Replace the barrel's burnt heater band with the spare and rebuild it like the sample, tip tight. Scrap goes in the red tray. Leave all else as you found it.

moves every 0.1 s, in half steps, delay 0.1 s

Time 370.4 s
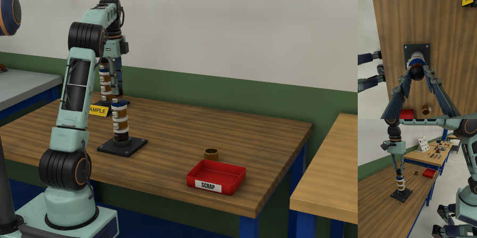C522 R435647685500600499505501600033e429582598

R500500500500390500500
R500500500500388500500
R500500500500390500500
R500500500500396500500
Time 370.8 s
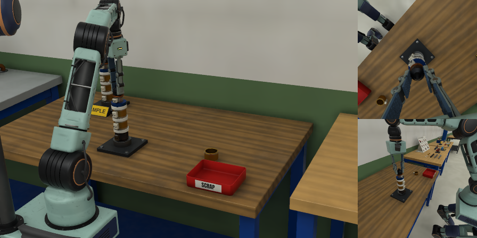C522 R435647685499600499430500571033e433583598

R500500500500434500500
hold
hold
hold
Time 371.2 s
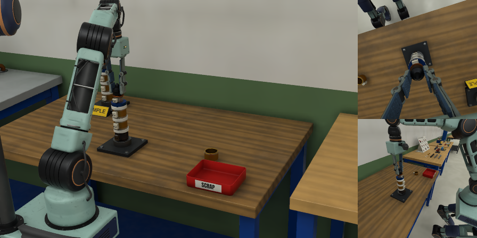C522 R435647685499600499412500548033e434583598

R500500500500506500511
R500500500500520500500
R500500500500556500500
R500500500500590500500
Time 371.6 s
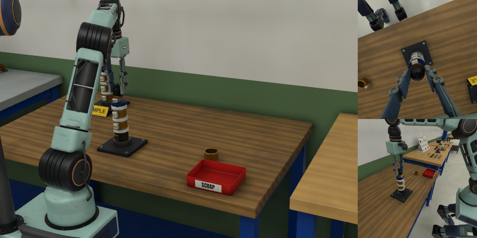C522 R435647685499600499423500564044e433583598

R498500500500608500500
R500500500500610500500
R500500500500612500500
R500500500500610500500
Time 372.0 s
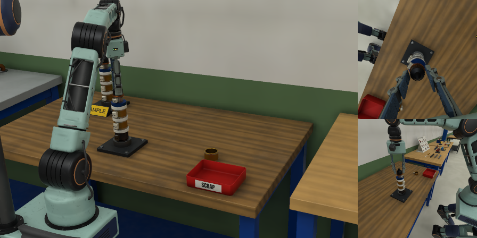C522 R435647685500600499495501600044e430582598

R500500500500612500500
R500500500500612500500
R500500500500610500500
R500500500500612500500
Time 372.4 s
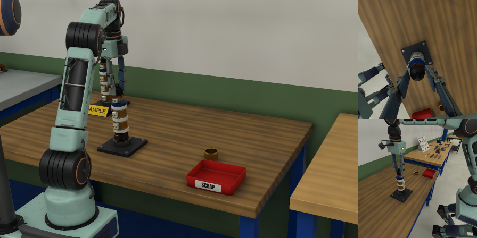C522 R435647685500600499571501571044e426582598

R500500500500612500500
R500500500500610500500
R500498500500610500500
R500498500500610500500
